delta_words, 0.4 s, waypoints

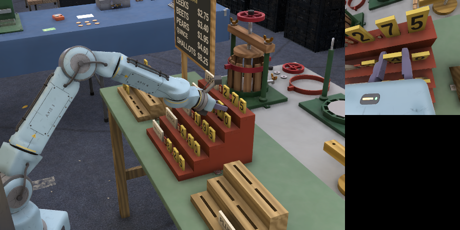R 154 689 1298, 82 47 32, 36 0 -93, 33. Base. Camera 893, -1 48 88, 100 3 0

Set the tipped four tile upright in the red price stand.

R down 10 tipaway 0 close 33 B500500500
